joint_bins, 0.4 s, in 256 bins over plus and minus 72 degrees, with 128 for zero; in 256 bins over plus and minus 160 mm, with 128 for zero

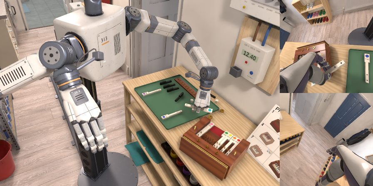R joints 116 95 -83 132 -101 95 -127, 391 -411 577, 0 0 -100, 94 -34 0, 96, tips 15 -12 123, 21 106 124, 4 106 125, -13 107 122, -28 104 102. L joints 53 55 -78 92 80 -62 -43, 478 291 189, -11 35 -93, -21 91 37, 8, tips 15 -33 124, 23 -55 125, 6 -56 125, -10 -43 56, -22 -42 50. Torso joints 912. Base. Camera 741 -711 1056, -43 66 -61, 84 55 0

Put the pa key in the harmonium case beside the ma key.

128 128 128 128 128 128 128 255 128 128 128 128 128 128 128 128 128 128 128 128 128 128 128 123 121 136 118 112 158 187 0 128 128 128 128 128 128 128 128 128 128 128 128 128 128 128 128 128 128 128
